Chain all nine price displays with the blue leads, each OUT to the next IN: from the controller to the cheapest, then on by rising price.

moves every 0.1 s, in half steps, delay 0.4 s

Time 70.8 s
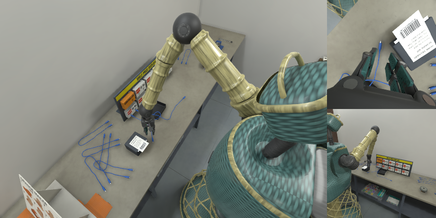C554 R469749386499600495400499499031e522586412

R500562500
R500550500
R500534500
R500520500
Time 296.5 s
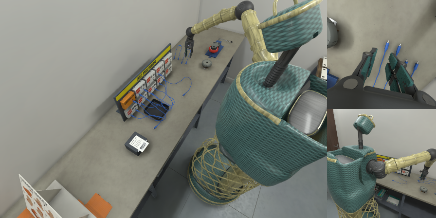C554 R556755603499600494405501531034e633630544

R503498500
R503498500
hold
hold
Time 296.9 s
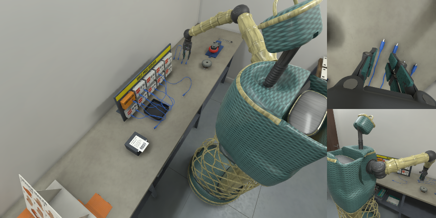C554 R552760605499600494404500529034e629635544

hold
hold
R497498498
hold
hold
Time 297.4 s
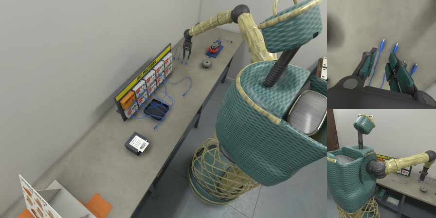C554 R552760605499600495404500529034e629635544

hold
R501506498500500500489
R504516498
R505530496
R505542496
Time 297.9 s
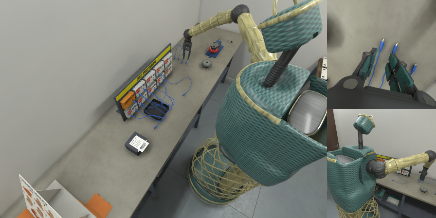C554 R552760605499600495404500529034e629635544

R505544496
R504536498
R501524498
R498514499
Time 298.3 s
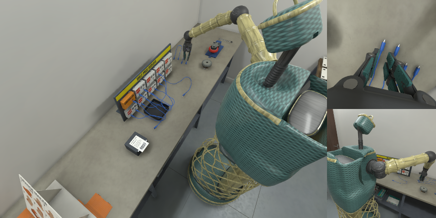C554 R553765604499600494404500529023e628637544

R498508499500502500500
R501506498
hold
hold
